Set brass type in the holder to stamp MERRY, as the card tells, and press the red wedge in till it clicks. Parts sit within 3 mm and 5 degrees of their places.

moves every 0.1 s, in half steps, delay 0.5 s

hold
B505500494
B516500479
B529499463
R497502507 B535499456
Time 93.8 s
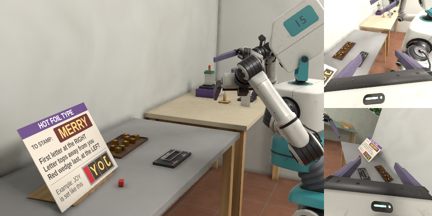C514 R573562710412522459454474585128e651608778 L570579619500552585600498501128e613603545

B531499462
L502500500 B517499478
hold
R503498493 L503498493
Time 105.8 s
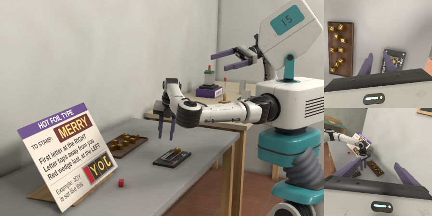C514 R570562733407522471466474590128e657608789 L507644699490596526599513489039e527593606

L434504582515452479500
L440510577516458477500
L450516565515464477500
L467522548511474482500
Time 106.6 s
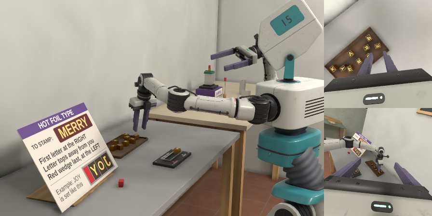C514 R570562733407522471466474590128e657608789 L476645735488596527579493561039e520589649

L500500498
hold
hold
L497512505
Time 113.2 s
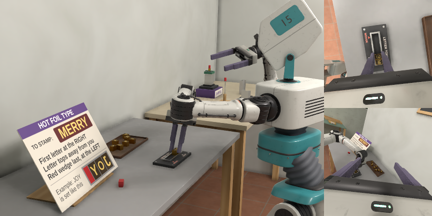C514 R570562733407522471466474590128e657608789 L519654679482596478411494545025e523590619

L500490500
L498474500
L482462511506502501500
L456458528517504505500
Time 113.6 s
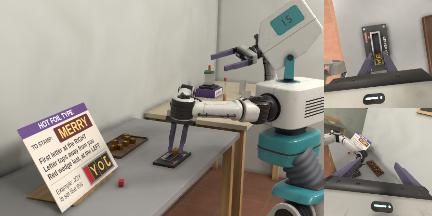C514 R570562733407522471466474590128e657608789 L519654679482596478411494545039e523590619

L434466541526504508500
L419478550528506510500
L411490553528506508500
L410496555527506502500e500500500
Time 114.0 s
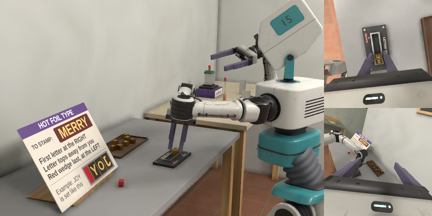C514 R570562733407522471466474590128e657608789 L519652679482596478411494545039e523590619

L412500555524506498500e497498509
L414500555524506496500e493502521
L415500552521506492500e491502532
L415500552518506489500e488498551
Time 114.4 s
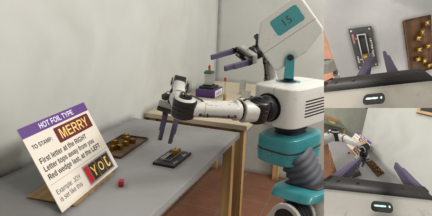C514 R570562733407522471466474590128e657608789 L506644687477597495413482546039e524589616

L421506551514504486500
L433510546512504484500
L442512540510504484500
L459518531506504489500
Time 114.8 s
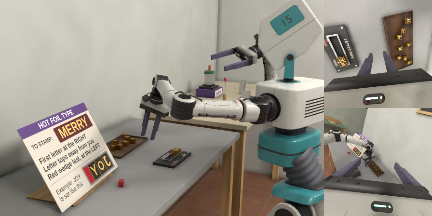C514 R570562733407522471466474590128e657608789 L486644699479597514415475546039e523589619

L475524522503502493500
L488516514502500498500
hold
hold
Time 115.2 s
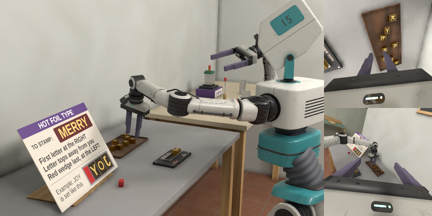C514 R570562733407522471466474590128e657608789 L469645710491596525414480547039e520589634

L500500500500500500500
hold
hold
L500514502
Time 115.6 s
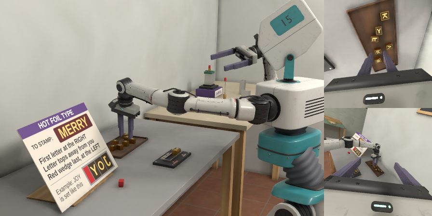C514 R570562733407522471466474590128e657608789 L462648715499596528413485548039e520591647

L501526506
L501532508
L501530508
L499522506
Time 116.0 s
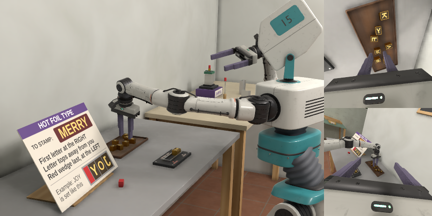C514 R570562733407522471466474590128e657608789 L462648715498596528413485548039e520591647

L499514504
L501508504
hold
L500500500
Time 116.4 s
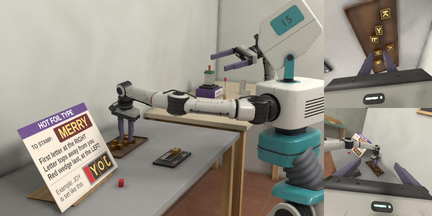C514 R570562733407522471466474590128e657608789 L463653716498596528414485548039e520593647

L500500498500500500476
hold
hold
hold
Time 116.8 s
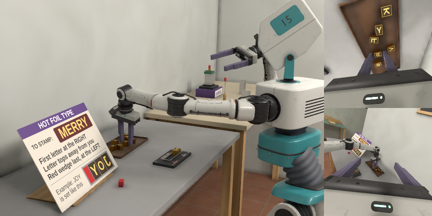C514 R570562733407522471466474590128e657608789 L463657717498596528413485548039e520594648

L500500500
hold
hold
hold
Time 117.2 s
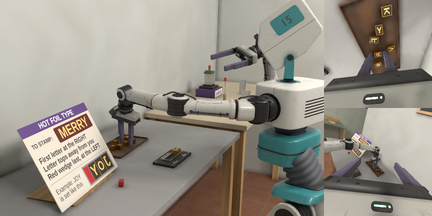C514 R570562733407522471466474590128e657608789 L463657717498596528413484548031e520594648

L498482500
L500462500500504502500
L509450494500520512500
L519452483496538523500
L526464475492552528500
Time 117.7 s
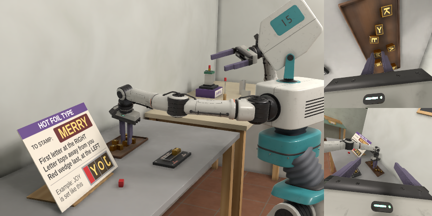C514 R570562733407522471466474590128e657608789 L463656717499596528413485548025e520594648

L532478472490560528500
L536488470488562526500
L538490469486562527500
L538494469482562525500
